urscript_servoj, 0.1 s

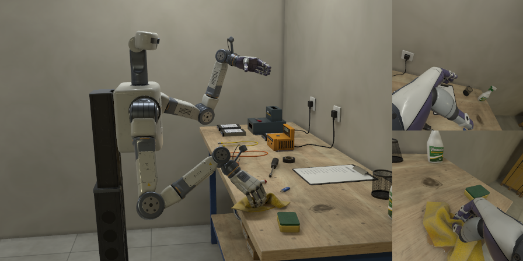R joints -2 28 -6 127 -5 -88 81, 490 -322 928, 38 17 -91, 53 -85 6, 0, tips 17 45 121, 22 61 126, 4 59 125, -12 56 120, -27 55 109. L joints 64 26 -1 100 65 -90 67, 601 183 1382, 16 -91 -39, -99 -16 -3, 96, tips 15 12 123, 21 -106 124, 4 -106 125, -13 -107 122, -28 -104 102. Torso joints 760. Base. Camera 143 -1760 1543, 8 97 -22, 100 -9 -3
servoj([-0.0335, 0.4803, -0.1020, 2.2208, -0.0865, -1.5273, 1.4082]) # right
rq_move(255) # right
set_thumb([0.017, 0.045, 0.121]) # right
set_index([0.022, 0.061, 0.126]) # right
set_middle([0.004, 0.059, 0.125]) # right
set_ring([-0.012, 0.056, 0.120]) # right
set_little([-0.027, 0.055, 0.109]) # right
servoj([1.1105, 0.4503, -0.0234, 1.7525, 1.1258, -1.5684, 1.1751]) # left
rq_move(0) # left
set_thumb([0.015, 0.012, 0.123]) # left
set_index([0.021, -0.106, 0.124]) # left
set_middle([0.004, -0.106, 0.125]) # left
set_ring([-0.013, -0.107, 0.122]) # left
set_little([-0.028, -0.104, 0.102]) # left
set_torso([0.760])
set_base([0.000, 0.000, 0.0000])

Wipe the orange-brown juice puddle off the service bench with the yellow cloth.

servoj([-0.0975, 0.4541, -0.1320, 2.2822, -0.1464, -1.5441, 1.4312]) # right
set_thumb([0.019, 0.065, 0.111]) # right
set_index([0.020, 0.042, 0.118]) # right
set_middle([0.004, 0.051, 0.122]) # right
set_little([-0.028, 0.055, 0.109]) # right
servoj([1.1112, 0.4492, -0.0256, 1.7489, 1.1240, -1.5668, 1.1736]) # left
